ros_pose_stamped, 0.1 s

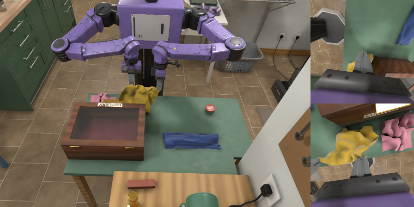R 326 -92 145, 15 -1 -99, -3 -100 0, 2. L 344 56 135, 15 -1 -99, 99 1 15, 2. Base. Camera 1200 9 931, -68 2 -73, -1 100 4
right_pose: {position: {x: 0.3257, y: -0.0916, z: 0.1446}, orientation: {x: 0.997, y: -0.014, z: 0.073, w: 0.002}}
right_gripper: {position: 0.0020}
left_pose: {position: {x: 0.3438, y: 0.0558, z: 0.1350}, orientation: {x: 0.703, y: 0.708, z: 0.049, w: 0.054}}
left_gripper: {position: 0.0022}
base: {forward: 0.0000, left: 0.0000, turn_left: 0.000}

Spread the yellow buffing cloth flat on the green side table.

right_pose: {position: {x: 0.3367, y: -0.0731, z: 0.1827}, orientation: {x: 0.995, y: 0.001, z: 0.104, w: -0.001}}
right_gripper: {position: 0.0000}
left_pose: {position: {x: 0.3497, y: 0.0769, z: 0.1704}, orientation: {x: 0.700, y: 0.706, z: 0.072, w: 0.076}}
left_gripper: {position: 0.0047}
